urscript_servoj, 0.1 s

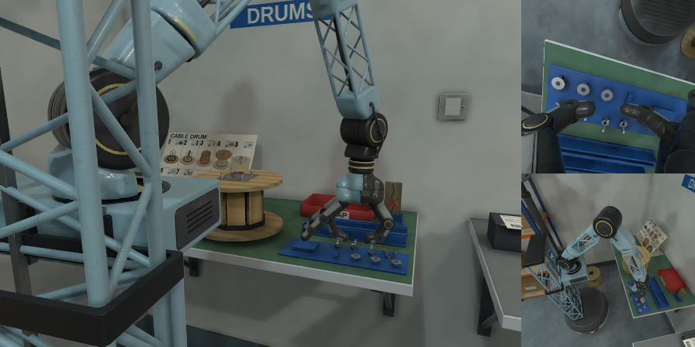R joints 35 40 0 117 2 25 -135, 530 -323 878, -1 3 -100, -13 99 3, 36, tips 0 -31 158, 30 125 157, 0 28 160, -30 124 157. Torso joints 564. Base. Camera -392 -372 1231, 93 30 -20, 30 -95 -1
servoj([0.6060, 0.6944, -0.0031, 2.0371, 0.0427, 0.4330, -2.3481])
rq_move(195)
set_thumb([0.000, -0.031, 0.158])
set_index([0.030, 0.125, 0.157])
set_middle([0.000, 0.028, 0.160])
set_ring([-0.030, 0.124, 0.157])
set_torso([0.564])
set_base([0.000, 0.000, 0.0000])

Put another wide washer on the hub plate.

servoj([0.6077, 0.7153, -0.0049, 2.0371, 0.0428, 0.4043, -2.3502])
set_index([0.030, 0.124, 0.158])
set_middle([0.000, 0.029, 0.160])
set_base([0.000, 0.000, -0.0001])
